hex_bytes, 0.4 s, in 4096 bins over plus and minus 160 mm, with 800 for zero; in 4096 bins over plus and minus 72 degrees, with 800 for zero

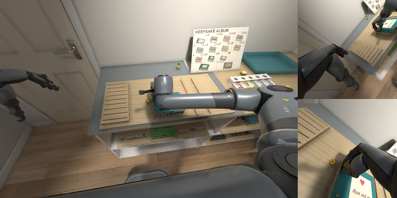R 32 500 415, 0 100 1, -7 -1 100, 14, tips 16 30 123, 25 60 125, 6 61 124, -14 42 56. L -336 266 204, -1 100 0, -21 0 -98, 96, tips 17 13 122, 29 -106 123, 6 -107 125, -18 -107 121. Base. Head -8 52. Camera 573, 0 79 62, 100 0 0

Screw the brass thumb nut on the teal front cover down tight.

8018047F5801805BB6FFD800800800800800800800800800800800800800800800800800800000800800800800800800800800800800800800800800800800800
